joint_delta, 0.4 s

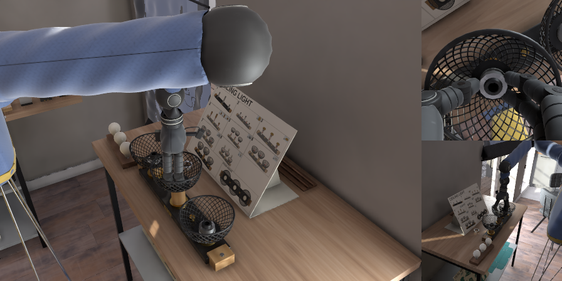R joints 104 44 -122 130 -67 -6 -66, 563 -222 134, 0 0 -100, -54 -84 0, 33, tips 0 -29 176, 15 27 178, -15 26 178. Torso joints 827. Base. Camera 179 -1085 877, 42 72 -55, 86 -51 -2

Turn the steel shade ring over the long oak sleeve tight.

R487507516500489496935485t500510498i500493498m500491498 T501
